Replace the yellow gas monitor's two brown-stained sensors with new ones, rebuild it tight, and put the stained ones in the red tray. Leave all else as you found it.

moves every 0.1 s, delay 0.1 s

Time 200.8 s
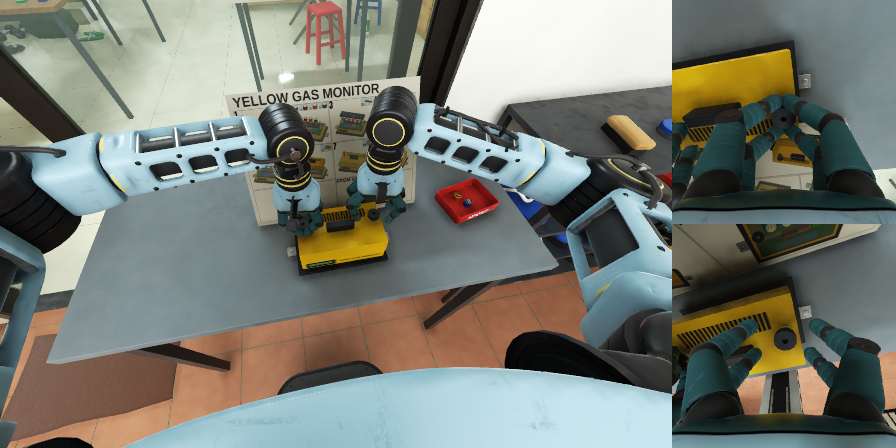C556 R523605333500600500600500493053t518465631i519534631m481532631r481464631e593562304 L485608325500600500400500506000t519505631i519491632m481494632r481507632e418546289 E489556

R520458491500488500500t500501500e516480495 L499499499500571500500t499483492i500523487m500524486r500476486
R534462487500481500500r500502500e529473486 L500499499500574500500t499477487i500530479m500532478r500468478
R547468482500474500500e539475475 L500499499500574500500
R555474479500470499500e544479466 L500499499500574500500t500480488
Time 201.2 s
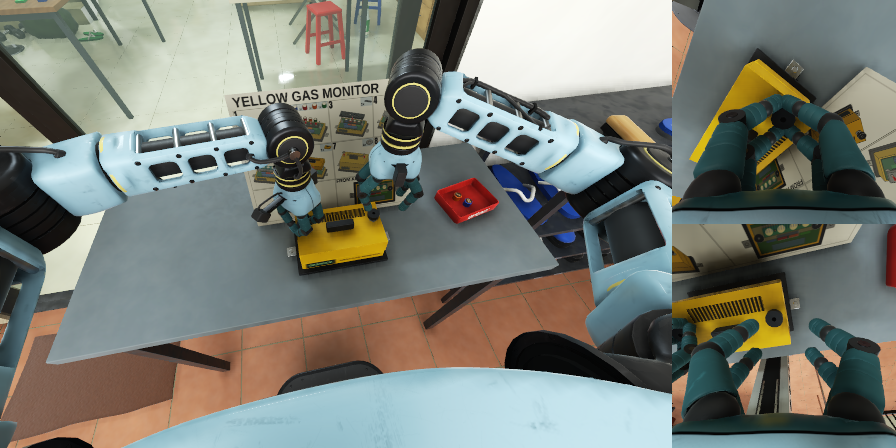C556 R528592330500600501600500504051t518467631i519534631m481533631r481466631e597556302 L485608325500600500433500574000t519503631i519493631m481495631r481506632e417546289 E489556

R559477477499468499500e544483459 L500499498501574500500m500530479
R556480479499469499500 L500499498501575500500
R550482481499472499500 L499499499500575500500
R539486484499477499500 L499499499500575500500
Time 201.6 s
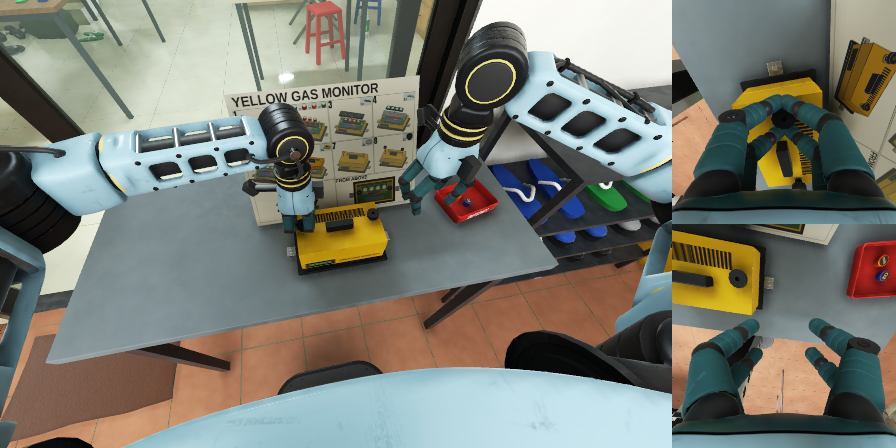C556 R547584324500600501593500538051t518467631i519534631m481533631r481466631e612549289 L484608325500600500512500599000t519503630i519493631m481496631r481506632e417546289 E489556

R528490488499483499500 L499499499500574500500
R517493492499490499500 L499499499500574499500
L499499499500574499500
L499499499500575499500
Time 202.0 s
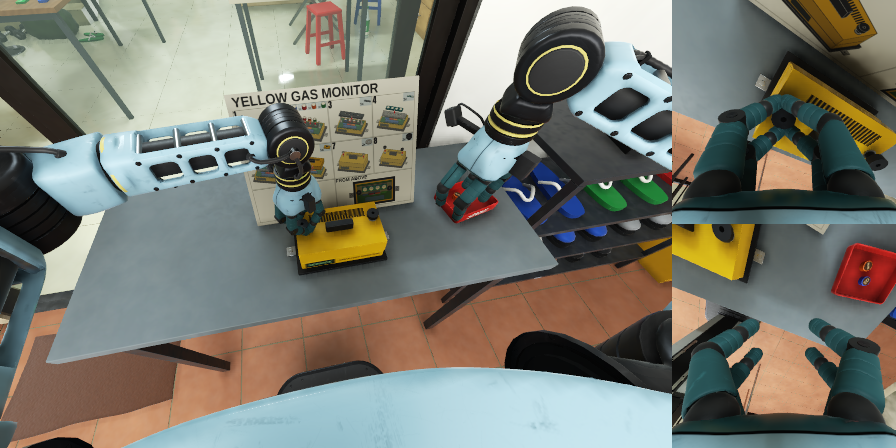C556 R558580320500600501582500557051t518467631i519534631m481533631r481466631e619546279 L484608325500600500583500556000t519502630i519493631m481496631r481506632e417546289 E489556

R500499499500499500500 L499499499500575500500
L499499499500575500500t500487493i500523487m500522487r500477486
L499499499500574500500
L499499499500574499500t499489494i500520489m500519489r500479488e499496500
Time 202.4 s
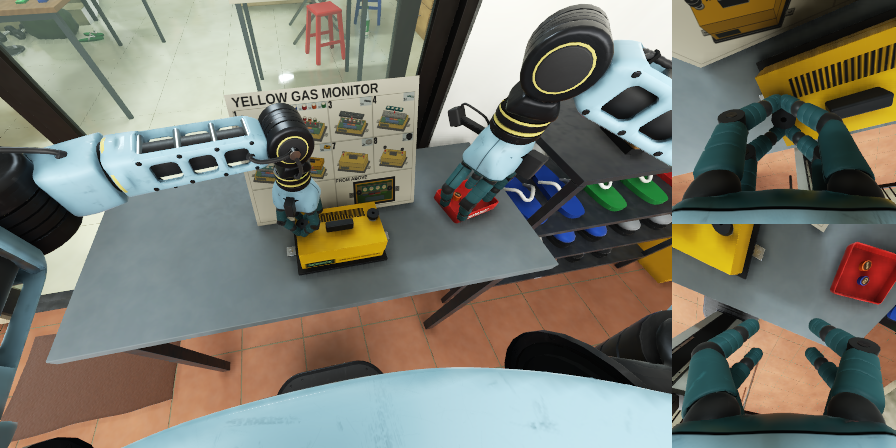C556 R559580319500600500581500559051t518467631i519534631m481533631r481466631e619546278 L484608325500600500596500473000t519502630i519492632m481496631r481506632e417546289 E489556

L499499499500575499500t499491495i500518491m500516491r500481490
L499499499500575499500i500517491m500515491r500482490
L499500499500575500500i500519490m500517490r500480489
L499500499500574500500t499485491i500526483m500523484r500472482
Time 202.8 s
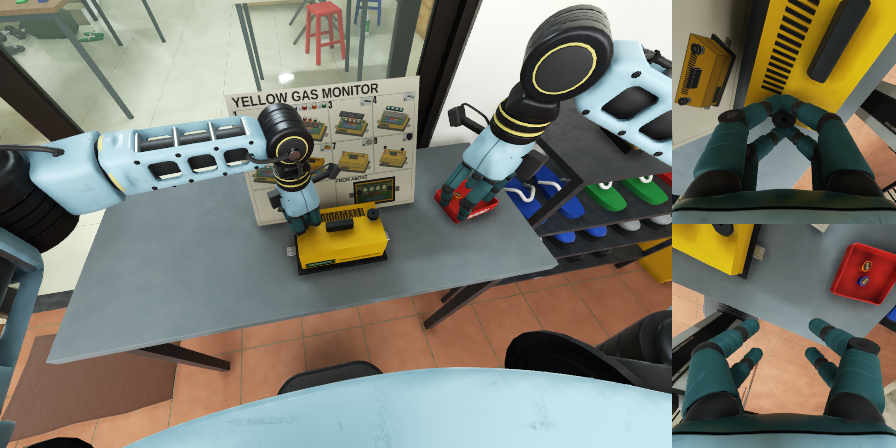C556 R559580319500600500581500559051t518467631i519534631m481533631r481466631e620546278 L484608325500600500542500409000t519501630i519493631m481499630r481506632e417545289 E489556

L499500499500575500500t499491495i500521489m500517490r500477488
L499500498500569500500t499490495i500522488m500517490r500476487
L499500499500558500500t499490494i500524486m500518489r500475485
L499500498500542500500i500525486r500474484
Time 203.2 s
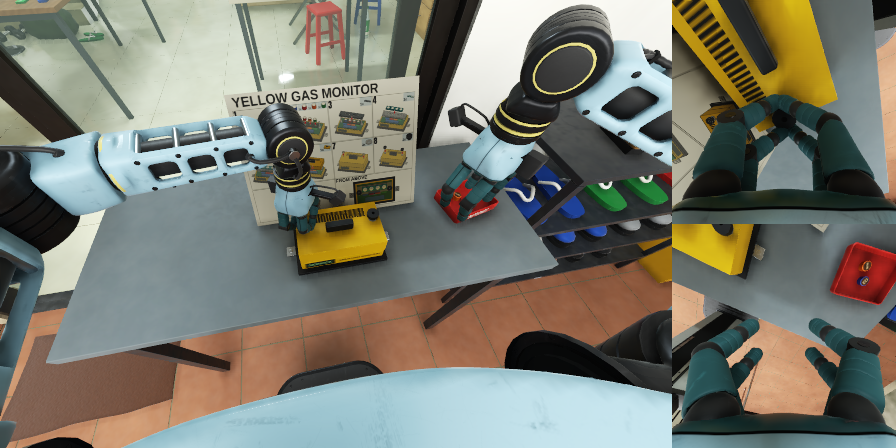C556 R559580319500600500581500559051t518467631i519534631m481533631r481466631e619546278 L484608326500600500460500408000t519500629i519491632m481499629r481508633e417546289 E489556

L499499499500528500500t499485491i500530481m500523484r500469479
L499499499500516500500t499488493i500528483m500520486r500470481
Lt499487492i500531480m500522484r500467478
Lt499486491i500533478m500523483r500465476
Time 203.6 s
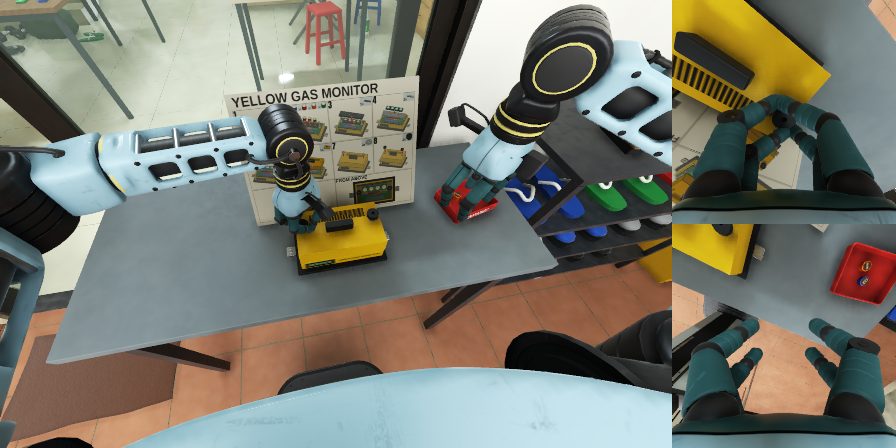C556 R559580319500600500581500559051t518467631i519534631m481533631r481466631e619546278 L484608325500600500427500431000t520498628i519491632m481502628r481509633e417546289 E489556

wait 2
Lt499491494i500530481m500518487r500469480
Lt499508501i500510493m500498498r500489492
Lt499528504i500486498m500474503r500514498
Lt499534504i500478499m500465504r500522498
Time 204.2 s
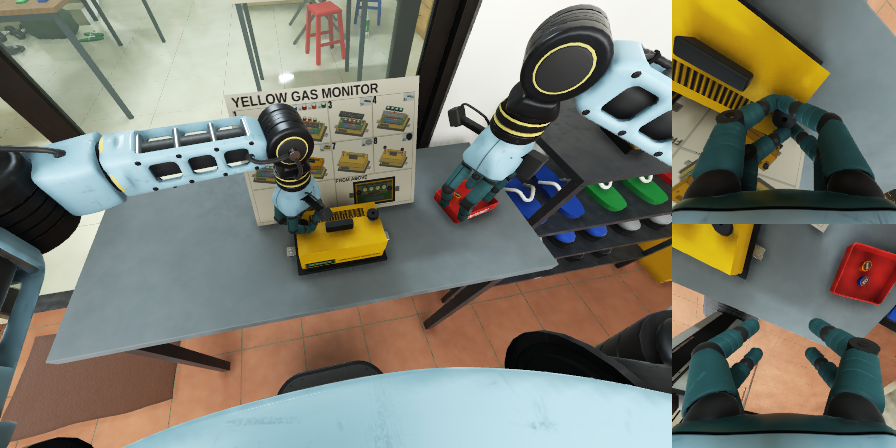C556 R559580319500600500581500559051t518467631i519534631m481533631r481466631e619546278 L484608326500600500426500433000t520500627i519490632m481501627r481511632e417546289 E489556

Lt499531503m500468504
Li500485500m500479501r500515500
Lt500505500m500491500
Lm500497500
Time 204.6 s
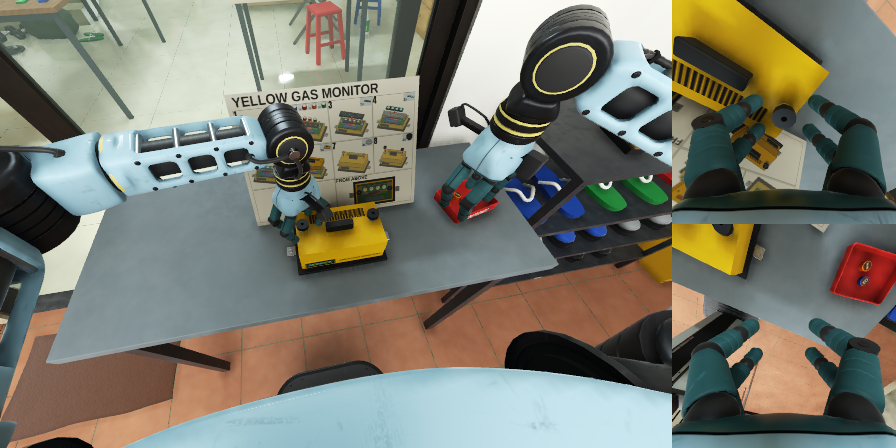C556 R559580319500600500581500559051t518467631i519534631m481533631r481466631e619546278 L484608326500600500426500433049t519534631i519469631m481469631r481531631e417546289 E489556

hold
L499499498
L499496498
L499491499
L499482498
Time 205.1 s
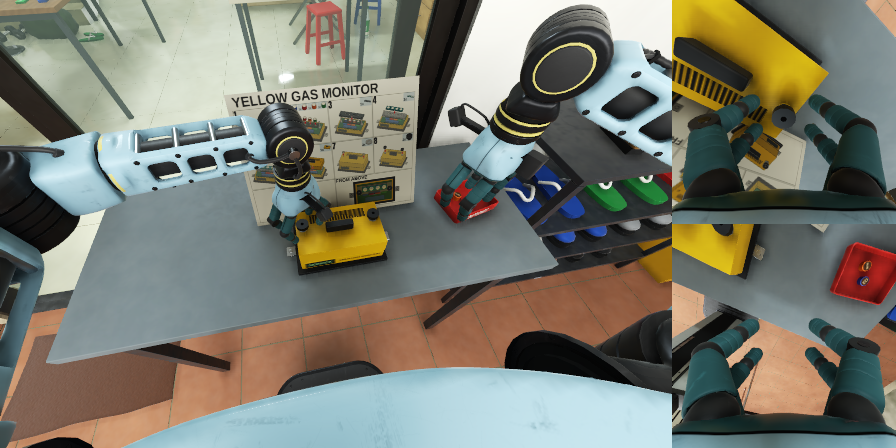C556 R559580319500600500581500559051t518467631i519534631m481533631r481466631e619546278 L484608325500600500426500433050t519533631i519467631m481467631r481533631e417546289 E489556

L498471497
L494463491500496500500
L488460482500492500500
L480463470500485500500
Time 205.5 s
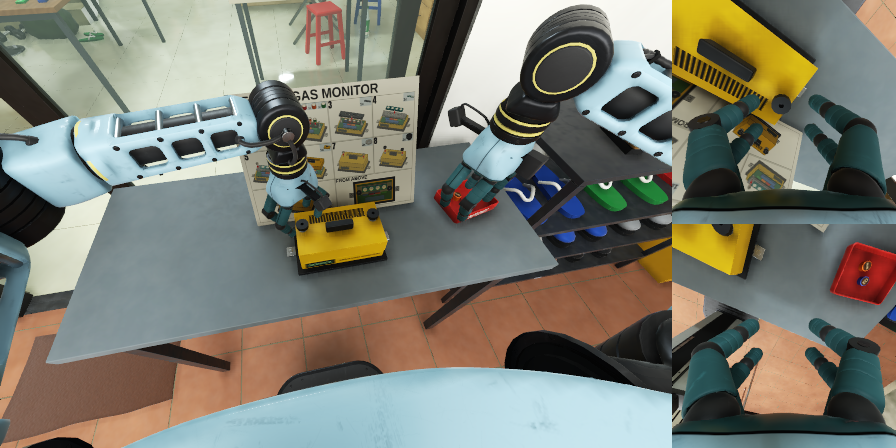C556 R559580319500600500581500559051t518467631i519534631m481533631r481466631e619546278 L483598324500600500427500431050t519533631i519467631m481467631r481533631e416542289 E489556

L473471459500480500500
L467477451499476500500
L465482447499474500500e460488470
L465483446499474500500
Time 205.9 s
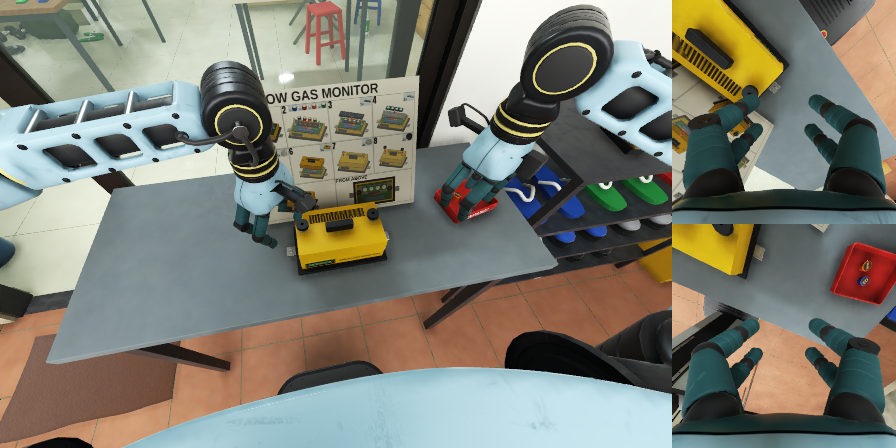C556 R559580319500600500581500559051t518467631i519534631m481533631r481466631e619546278 L475588311500600501444501417050t519533631i519467631m481467631r481533631e405537283 E489556

L465484446499474500500
L467485449498475500500
L470486455498478501500
L476489464498482501500
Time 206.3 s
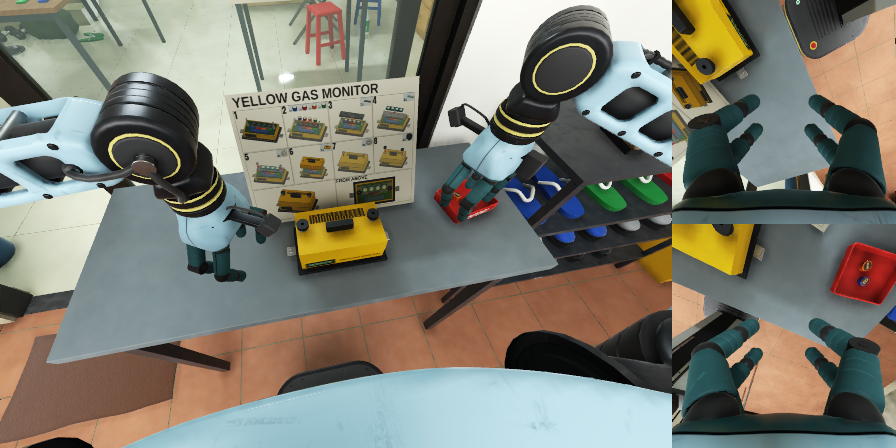C556 R559580319500600500581500559051t518467631i519534631m481533631r481466631e620546278 L463583295501600502471502404050t519533631i519467631m481467631r481533631e392534271 E489556

L483492474498487501500
L490495484499492500500
R500500499 L495498491499496500500
hold
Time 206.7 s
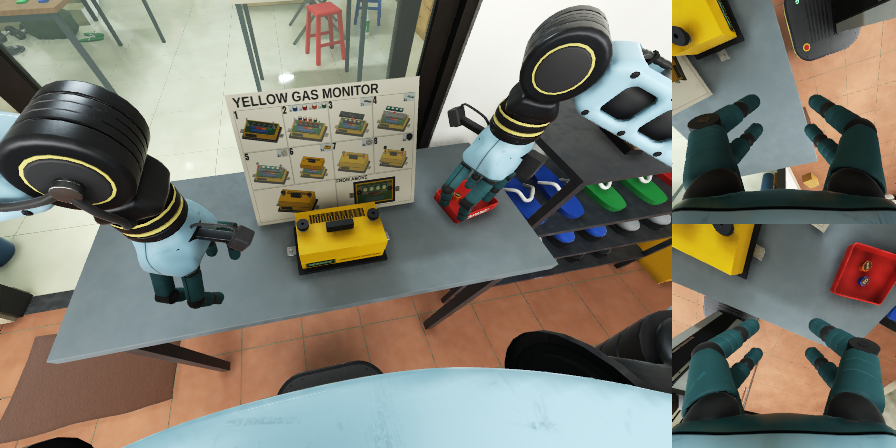C556 R559580320500600500581500559051t518467631i519534631m481533631r481466631e620546279 L458581286500600501485501401050t519533631i519467631m481467631r481533631e386534263 E489556

hold
L500500499
hold
hold
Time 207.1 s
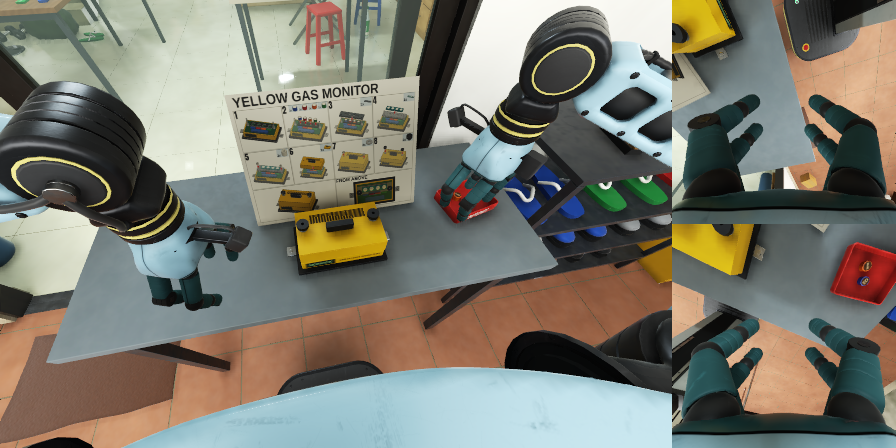C556 R559580319500600500581500559051t518467631i519534631m481533631r481466631e620546278 L458581286500600500486500401050t519533631i519467631m481467631r481533631e385534262 E489556

hold
hold
hold
hold
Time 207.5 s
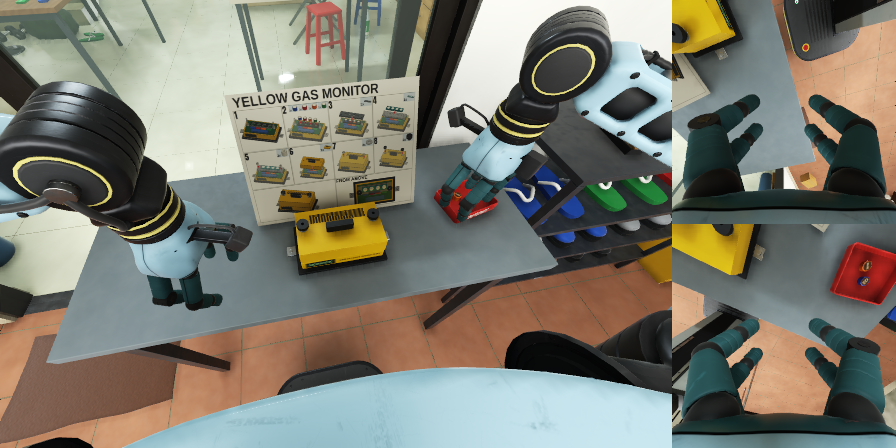C556 R559580319500600500581500559051t518467631i519534631m481533631r481466631e620546278 L458581286500600500486500401050t519533631i519467631m481467631r481533631e385534262 E489556

done
